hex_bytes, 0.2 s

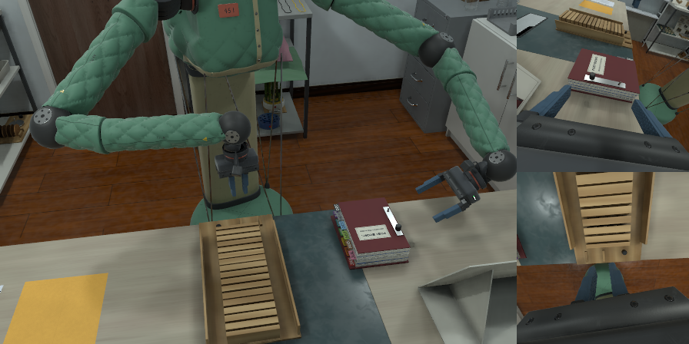R -83 840 990, 1 100 0, -96 1 -29, 23. L 454 884 964, -84 54 -10, -12 0 99, 110. Base. Camera 1012, -2 62 79, 100 3 0

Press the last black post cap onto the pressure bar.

74B99698A7ED7F2916CA8805800803800800800000800800800
